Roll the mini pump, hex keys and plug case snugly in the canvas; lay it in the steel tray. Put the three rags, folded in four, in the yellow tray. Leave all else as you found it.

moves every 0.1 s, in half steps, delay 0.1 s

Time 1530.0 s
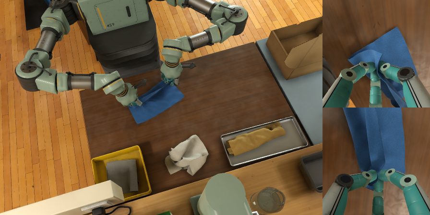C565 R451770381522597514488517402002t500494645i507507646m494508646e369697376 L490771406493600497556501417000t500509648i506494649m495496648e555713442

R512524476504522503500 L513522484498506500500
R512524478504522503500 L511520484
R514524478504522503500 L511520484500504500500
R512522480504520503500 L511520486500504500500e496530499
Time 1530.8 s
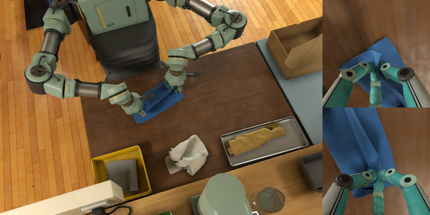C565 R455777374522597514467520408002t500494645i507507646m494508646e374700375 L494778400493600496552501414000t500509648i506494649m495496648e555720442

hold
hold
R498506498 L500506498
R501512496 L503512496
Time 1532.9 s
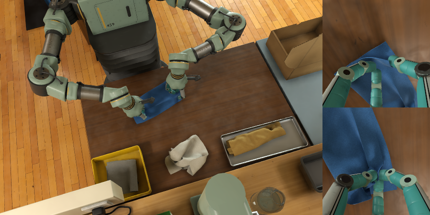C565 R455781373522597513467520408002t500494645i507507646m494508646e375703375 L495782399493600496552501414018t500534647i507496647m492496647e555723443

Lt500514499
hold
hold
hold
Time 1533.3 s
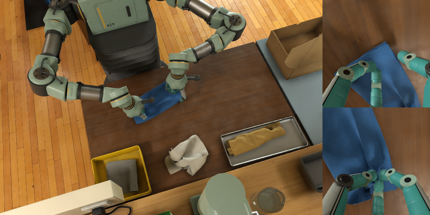C565 R455781373522597513467520408002t500494645i507507646m494508646e375703375 L494782398493600496552501414028t500550647i507496647m493496647e555723443

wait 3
Rt500503498i501498501m497497501
Rt500492499
hold
Rt500491500
Rt500487502m500499500
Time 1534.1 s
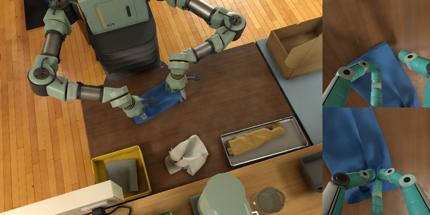C565 R455781373522597513467520408005t500488644i508506647m491506647e375703375 L494782398493600496552501414029t500550646i507496647m493496647e555723443

Rt500486502
Rt500486502
Rt500485501
hold
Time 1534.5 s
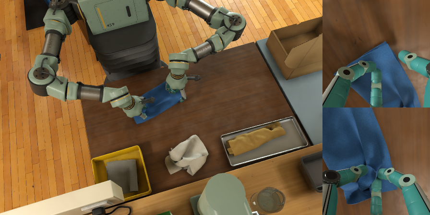C565 R455781373522597513467520408015t500473646i508506647m491505647e375703375 L494782398493600496552501414029t500550646i507496647m493496647e555723443

hold
Rt500498500
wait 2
R495488493
R492478487
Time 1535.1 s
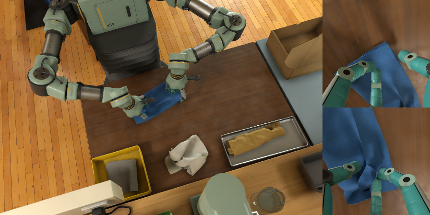C565 R455781373522597513467520408022t500462647i508506647m491505647e375703375 L494782398493600496552501414029t500550646i507496647m493496647e555723443

R490466484
R492462488
R495460493
R497460495
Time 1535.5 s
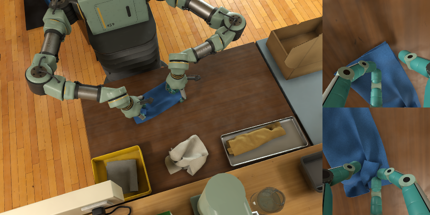C565 R454777370522597513467520408022t500462647i508506647m491505647e374701375 L494782398493600496552501414029t500550646i507496647m493496647e555723443

R498470498
hold
hold
R498496502
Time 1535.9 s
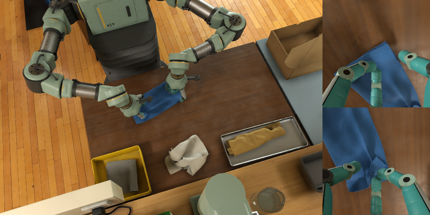C565 R454773370522597513467520408022t500462647i508506647m491505647e374699375 L495782399493600496552501414029t500550646i507496647m493496647e555723443

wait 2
Ri506503500m494503500
hold
Ri514508505m486508505
Ri514508505m486508505
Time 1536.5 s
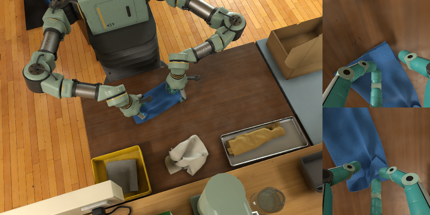C565 R454773370522597513467520408029t500462647i513508647m487507647e374698375 L494782398493600496552501414029t500550646i507496647m493496647e555723443

Ri514508504m486508504
Ri515508503m486508503
Ri515508502m486509502
Ri515508501m485509501
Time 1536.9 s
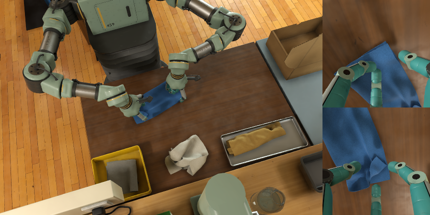C565 R454773370522597513467520408056t500462647i530518653m470517652e374698375 L494782398493600496552501414029t500550646i507496647m493496647e555723443

Ri513507500m486508500
Ri512507499m487507499
Ri511507498m488507498
Ri510506498m489506498
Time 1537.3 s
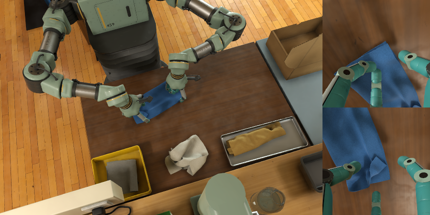C565 R454773370522597513467520408080t500462647i546526653m454527653e374698375 L494782398493600496552501414029t500550646i507496647m493496647e555723443

Ri510506497m489506497
Ri510506497m489506497
R498498502500500502500i510506497m490506497
R500504502492504509500i510506496m491505496
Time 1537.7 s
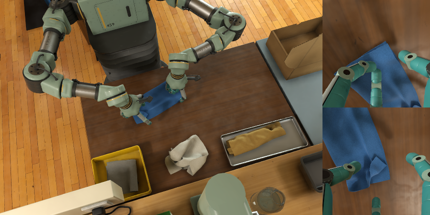C565 R454773370522597513467520408099t500462647i558533650m441534650e374698375 L494782398493600496552501414029t500550646i507496647m493496647e555723443

R503510505487506518500i507504497
R507514507482510525500m497502498
R509516510479510529500
R507518507477512531500
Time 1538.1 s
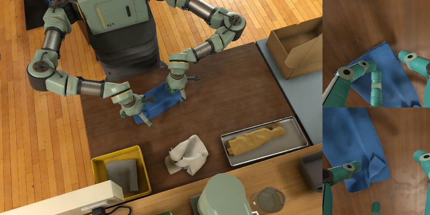C565 R455775370514599506462511408110t500462647i566538647m434538646e378696376 L494782398493600496552501414029t500550646i507496647m493496647e555723443

R505520507477510531500
R502522502484508524500
R500526500
R497528495t500501500
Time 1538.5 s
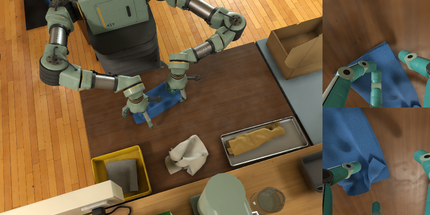C565 R455778370499600495457495410110t500462647i566538647m434538646e390691378 L495782399493600496552501414029t500550646i507496647m493496647e555723443

R495530493
R492522488
R489512484
R487504482
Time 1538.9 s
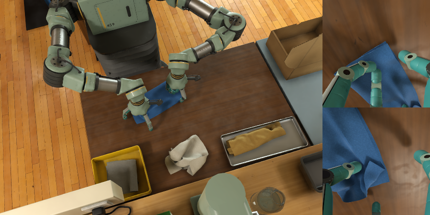C565 R455783369497600495456494410110t500463647i566538647m434538646e393693378 L494782398493600496552501414029t500550646i507496647m493496647e555723443

R488500478
R488498478
R486498477
R485498479
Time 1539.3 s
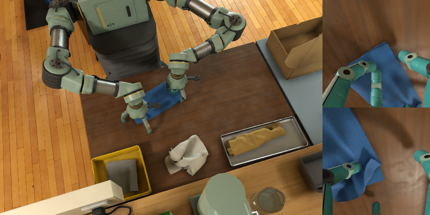C565 R453783365497600495456494410110t500463647i566538647m434538646e391695377 L495782399493600496552501414029t500550646i507496647m493496647e555723443

R485498479
R487498480
R487498480
R490498484
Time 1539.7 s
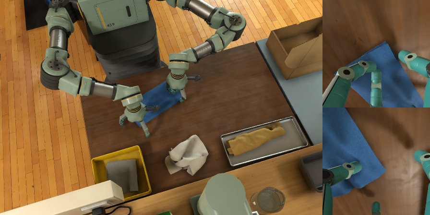C565 R451783362497600495456494410110t500463647i566538647m434538646e389695377 L495782399493600496552501414029t500550646i507496647m493496647e555723443

hold
hold
hold
hold
R497472504503488496500 L500476502
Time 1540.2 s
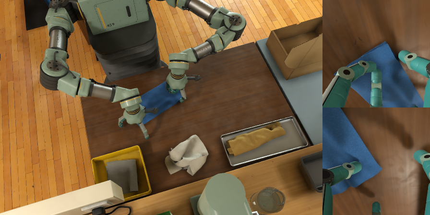C565 R451784360497600495456494410110t500463647i566538647m434538646e388696376 L495782399493600496552501414029t500550646i507496647m493496647e555723443

R495448503508476491500 L502454500
R495426505512466488500 L504434501
R493424505512464488500 L504430501
R495440503510474491500 L502446500
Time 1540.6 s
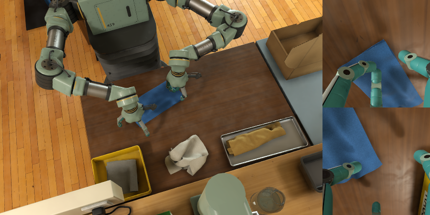C565 R451777360502600499467499406110t500463647i566538647m434538646e385694376 L495776398493600496552500414029t500550646i507496647m493496647e556720443

hold
hold
R500494502 L500494502
hold
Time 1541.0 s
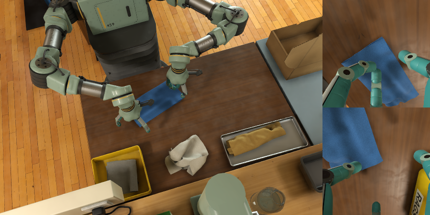C565 R450771361504600502476503403110t500463647i566538647m434538646e382692376 L496771398493600496552501414029t500550646i507496647m493496647e556715443

hold
Rt500489500i495497501m505497501
Rt500477501i486491504m514492504
Rt500477500i486491503m514492503
Rt500483499i486492502m514492502
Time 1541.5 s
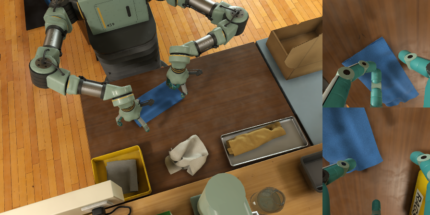C565 R450771361504600502476503403108t500448648i558534649m442534649e382692376 L496771398493600496552501414029t500550646i507496647m493496647e556715443

Ri486492501m514492501
Ri488493501m512493501
Rt500499500i489494501m510494501
Ri490495501m509495501
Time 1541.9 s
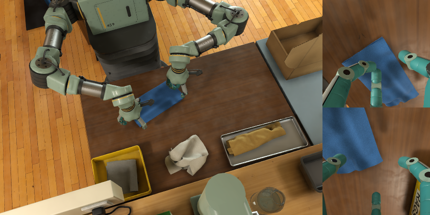C565 R450771361504600502476503403092t500436646i543524650m457525650e382692376 L496771398493600496552501414029t500550646i507496647m493496647e556715443

Ri490495501m509495501
Ri490494500m509495500
Ri490494500m510494500
Ri490494499m510494500
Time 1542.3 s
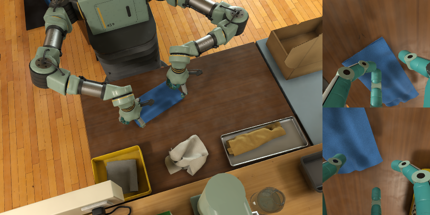C565 R450771361504600502476503403076t500436647i531518651m467519651e382692376 L496771398493600496552501414029t500550646i507496647m493496647e556715443

Ri490494499m510495499
Ri490494498m510494499
Ri490494498m510494498 Lt500512500
Ri490494498m510494498
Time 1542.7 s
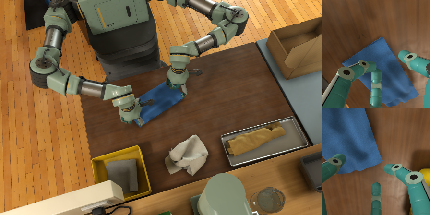C565 R450771361504600502476503403058t500436647i520511650m479512650e382692376 L496771398493600496552501414029t500551646i507496647m493496647e556715443

Ri491495498m510494498 Lt500511500
Ri491495497m510494497
hold
hold
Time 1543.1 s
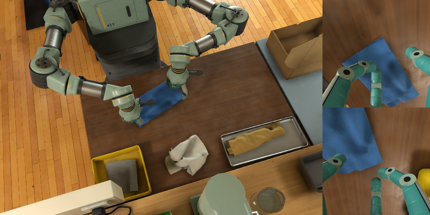C565 R450771361504600502476503403041t500436647i509505647m490505648e382692376 L496771398493600496552501414037t500563647i507496647m493496647e556715443

Ri499499500
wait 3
R494494511498484498500 L502492500498510498500
R489488518497468495500 L508488499498520498500
R486484526495456495500e470512497 L512484498496528499500
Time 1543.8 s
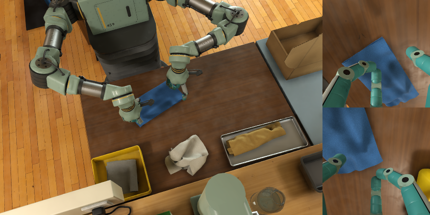C565 R450771361504600502477503403038t500436647i508504647m492504647e382692376 L496770398493600496551501414038t500563647i507496647m493496647e556715443

R483484528493452495500 L514484498496530499500
R485484530493450495500 L514484498496532499500
R485484530493450495500 L516484499498532500500
R485482530493450495500 L514484498498532500500
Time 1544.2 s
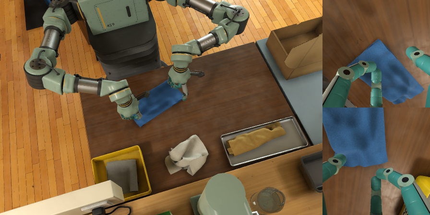C565 R448769365507600500501500400038t500436647i508504647m492504647e376693376 L498768398493600495537499407038t500563647i507496647m493496647e557715444

R485482530493450495500 L514484498498532500500
R485482530493450495500 L515484496496532499500
R483482530493450495500 L517484497496532499500
R485484530495448495500 L516484499496532497500
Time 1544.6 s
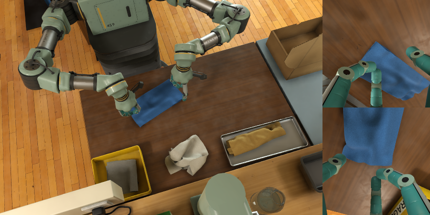C565 R447767369510600499527496404038t500436647i508504647m492504647e372694376 L501766397492600496521497402038t500563647i507496647m493496647e558715446

R483484530495448495500 L516482499496532497500
R485484530495448493500 L514482498496532497500
R485484530493450495500 L513484496498532500500
R493488529492450497500 L507488495498532500500
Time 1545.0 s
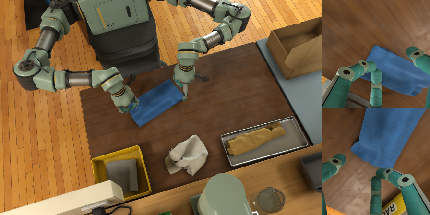C565 R444764373513599499552492415038t500436647i508504647m492504647e367695376 L503764397492600495504495400038t500563647i507496647m493496647e559716447

R503492533490452500500 L499492492500530502500
R510496534489452502500 L495496491502530502500
R514496535488452502500 L492496488502530502500
R514498535488452502500 L490496488502528502500
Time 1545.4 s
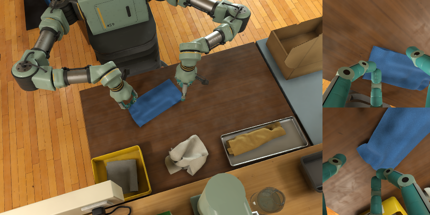C565 R444763378514599498572488432038t500436647i508504647m492504647e366696376 L504763395491599496487495401038t500563647i507496647m493496647e559716447

R515496533488452502500 L490496488502528502500
R512498535488452502500 L490498488502528502500
R514498535488452502500e525514496 L490498488502528502500
R514498535487450504500e525514496 L488498488502528502500
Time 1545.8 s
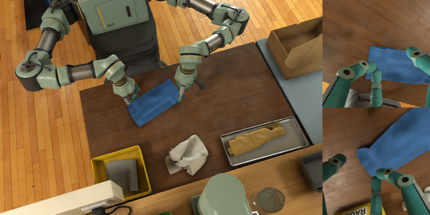C565 R447763383514599495587485454038t500436647i508504647m492504647e369696376 L503763393489599499472496404038t500563647i507496647m493496647e557717444

R514498535487450504500 L490496488502528502500
R514498535487450504500 L490496488502530502500
R514498535488452502500 L490496488502530502500
R515498533488452502500 L488498488502528502500
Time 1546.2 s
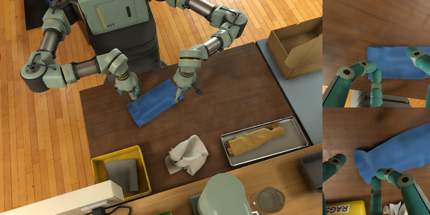C565 R449763388514599492597485479038t500436647i508504647m492504647e373698375 L501763391488599502458496409038t500563647i507496647m493496647e555719441

R514498535488452502500 L488498488502528502500
R514496535488452502500 L488498488502528502500
R513496533488454502500 L490498488502528502500
R508498524489466502500
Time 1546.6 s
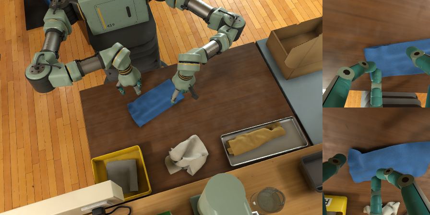C565 R452763393515598489599485506038t500436647i508504647m492504647e377698375 L500763389487599505445497417038t500563647i507496647m493496647e553720438

R504498515
hold
hold
hold
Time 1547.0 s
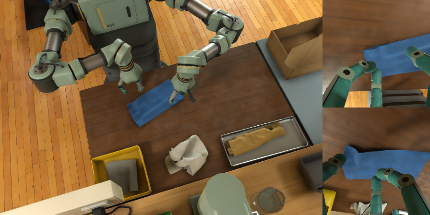C565 R453763395516598487597487521038t500436647i508504647m492504647e380698375 L499763388486599507438497422038t500563647i507496647m493496647e551720437

R520512512497486504500 L476510496502512500500
R543526519495474507500e561532500 L455526492504524501500
R562540527490462511500 L435538489508534501500
R570544528488458512500 L429544486508538501500
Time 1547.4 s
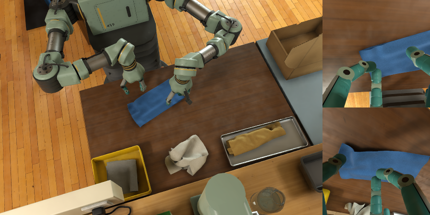C565 R457765397515598487595490528038t500436647i508504647m492504647e383700375 L496765388487599509433497426038t500563647i507496647m493496647e550721435

R572546530488456512500 L427544488508540501500
R570546530488458510500 L429544488508538501500
R551546523493468507500 L446546493506528501500
R528548515 L466550496
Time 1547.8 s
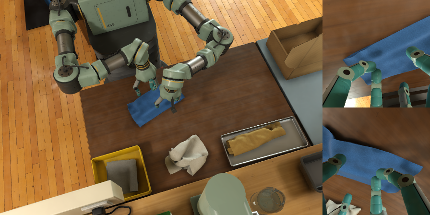C565 R468773401511598484587498550038t500436647i508504647m492504647e398705377 L485772386488598516419500441038t500563647i507496647m493496647e541726427

R511550506498492502500 L486550500
R502548502e504554501 L494550501e485554504
R500540502 L498540502e489544504
R498530502 L498530502
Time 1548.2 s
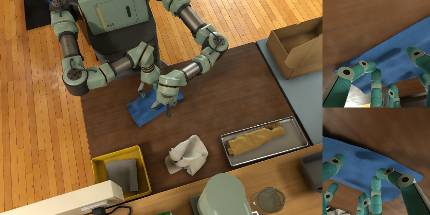C565 R471781402511598483584500555038t500436647i508504647m492504647e403712378 L483781385489598518416500445038t500563647i507496647m493496647e537733425

R498522502 L498520502
R498516502 L498516502
hold
hold
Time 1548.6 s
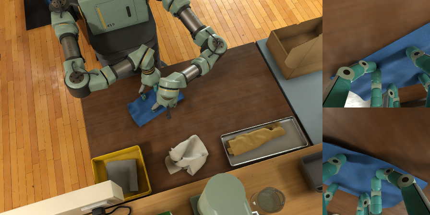C565 R471785402511598483584500555038t500436647i508504647m492504647e403717378 L482784385489598518416500445038t500563647i507496647m493496647e536737426

R498500502
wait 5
R498498500
hold
hold
hold
R498502502 L498502502
R498504502 L498504502
R498506502
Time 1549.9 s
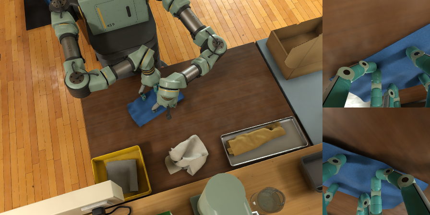C565 R470785402511598483584500555037t500436647i507504647m492504647e403717378 L483785385489598517416500445037t500563647i507496646m492496647e536738426

L498504502500502500500
hold
hold
hold
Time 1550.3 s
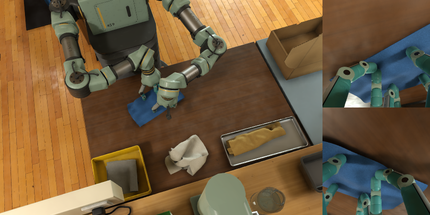C565 R470785402511598483584500555037t500436647i506503646m492504647e403718378 L483785385489598517416500446037t500564647i506496645m492496647e536738426

hold
Lt500485500
Lt500483500
hold
hold
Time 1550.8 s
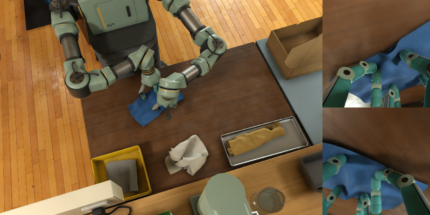C565 R470785402511598483584500555037t500436647i506503646m492504647e403718378 L483785385489598517416500446028t500550647i506496645m492496647e536738426

R498502500
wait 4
Rt500517500
hold
hold
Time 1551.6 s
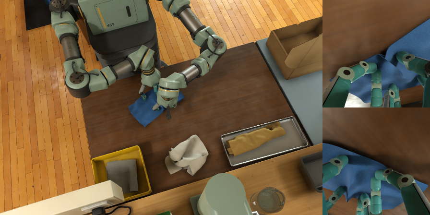C565 R470785402511598483584500555031t500444647i506503646m492504647e403718378 L483785385489598517416500446026t500547647i506496645m492496647e536738426

hold
hold
hold
hold
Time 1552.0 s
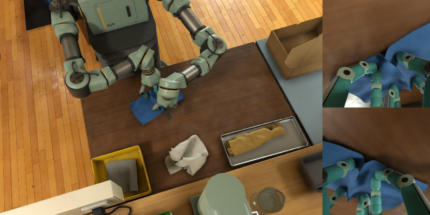C565 R470785402511598483584500555026t500452647i506503646m492504647e403718378 L483785385489598517416500446026t500547647i506496645m492496647e536738426

hold
hold
Lt500485500
hold
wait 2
